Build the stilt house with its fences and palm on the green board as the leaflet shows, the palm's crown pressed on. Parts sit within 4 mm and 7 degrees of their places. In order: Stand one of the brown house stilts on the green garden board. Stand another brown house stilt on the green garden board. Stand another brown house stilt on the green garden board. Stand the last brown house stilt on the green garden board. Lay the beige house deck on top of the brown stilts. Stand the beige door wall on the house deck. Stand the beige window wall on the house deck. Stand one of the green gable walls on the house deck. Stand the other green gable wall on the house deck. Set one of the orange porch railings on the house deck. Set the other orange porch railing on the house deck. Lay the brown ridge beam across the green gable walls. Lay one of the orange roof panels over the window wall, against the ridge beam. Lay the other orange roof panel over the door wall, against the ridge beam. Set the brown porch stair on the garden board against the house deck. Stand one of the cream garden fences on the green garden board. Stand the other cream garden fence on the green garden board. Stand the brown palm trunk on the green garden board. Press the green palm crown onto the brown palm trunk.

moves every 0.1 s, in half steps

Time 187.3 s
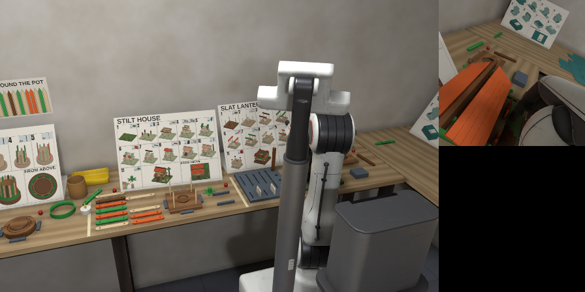C527 R598699573493598518596501528035t521527677i521605678m509562605r486557594l470555584e570596452

R492404498497498499500
R468408493496488497500
R439430486495476498500
R418460482495468498500
R410488479495464498500
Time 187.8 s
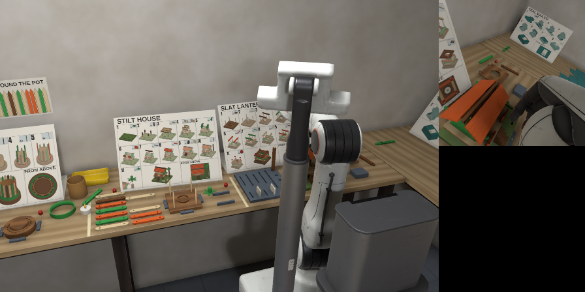C527 R587679571493599514591500542035t521527677i521605678m509562605r486557594l470555584e571596442

R405500478494462497500
R403502479494462497500
R403502479495462498500
R405502478493462499500
R405500478495462498500
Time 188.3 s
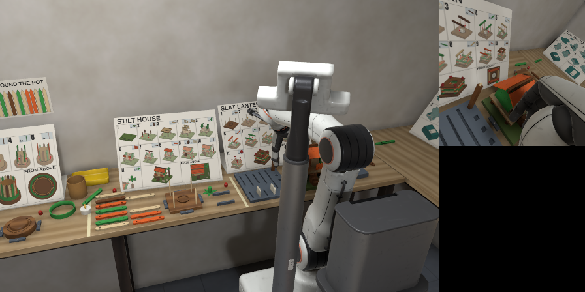C527 R561679564494600506571500571035t521527677i521605678m509562605r486557594l470555584e575597436

R405500478495462498500
R402502477495462498500
R402502477496462497500
R402502477496462497500
R402500477496462497500
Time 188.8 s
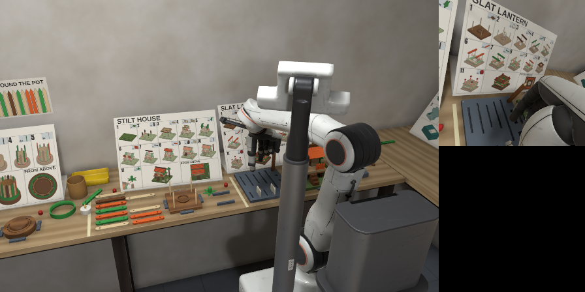C527 R535679558498600501542500591035t521527677i521605678m509562605r486557594l470555584e578597438

R404502476498462497500
R404504476498462497500
R402508477498462497500
R402512477498462497500
R404514476498464497500
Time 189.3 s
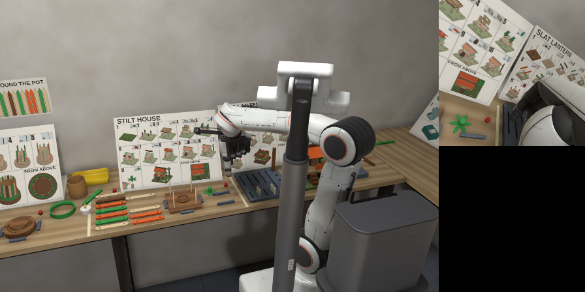C527 R508680552504600500508500600035t521527677i521605678m509562605r486557594l470555584e577596444

R403520474498464497500
R404524476500462496500
R408524476501464497500
R425520480500470500500
R446516485500478500500
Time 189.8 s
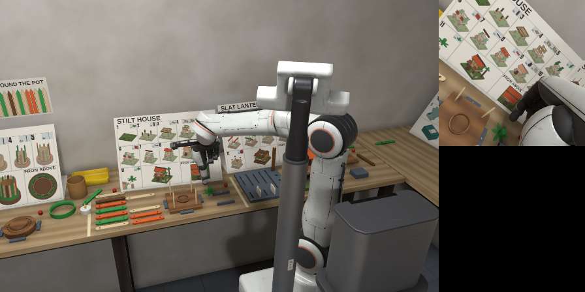C527 R484686546510600502476501597035t521527677i521605678m509562605r486557594l470555584e570596452

R473510492500488500500
R492502498
hold
hold
hold
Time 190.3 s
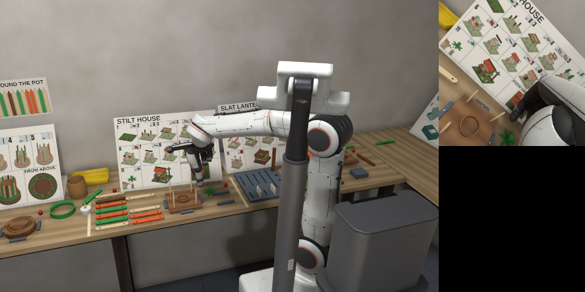C527 R480687546510599502471501596035t521527677i521605678m509562605r486557594l470555584e568596453

hold
hold
R504500500
hold
R503498501
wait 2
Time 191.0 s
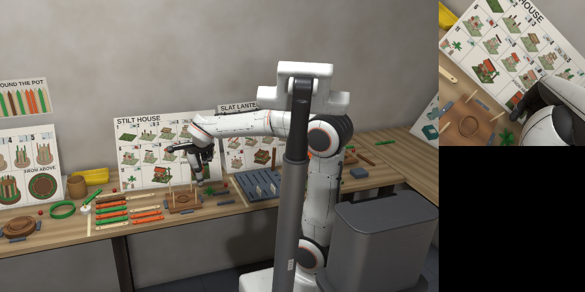C527 R481687546510600502471501596035t521527677i521605678m509562605r486557594l470555584e568596453

B500497500
B499489500
B497477500
B495466500
B494456500
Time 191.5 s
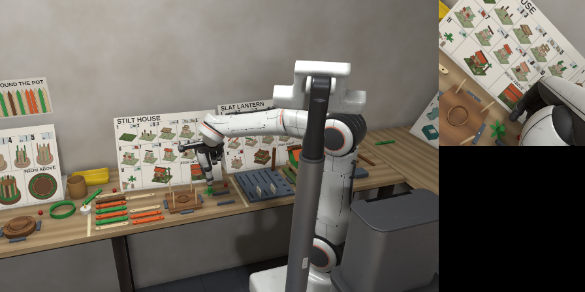C527 R492687548510599502471501596035t521527677i521605678m509562605r486557594l470555584e577596455

B493448500
B492442500
B492438500
B492437500
B492438500
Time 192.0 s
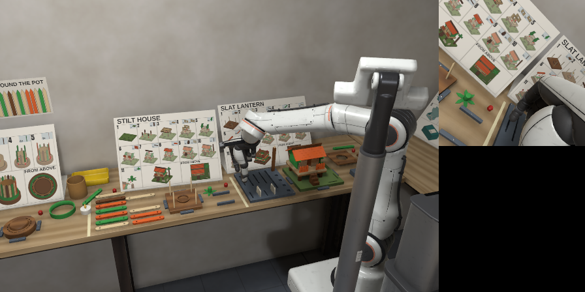C527 R525687553510600502471501596035t521527677i521605678m509562605r486557594l470555584e609596460

B492441500
B493446500
B494454500
B495463500
R499500498500500500500 B496473500
